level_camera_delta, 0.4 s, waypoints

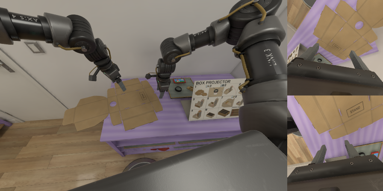R 106 470 420, -1 100 5, -12 -5 99, 60. L -144 378 400, 23 97 8, -67 10 73, 100. Base. Head -15 50. Camera 671, 0 77 64, 100 0 0

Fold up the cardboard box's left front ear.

R504637488502475500500 L577631519512533495500 B500500500
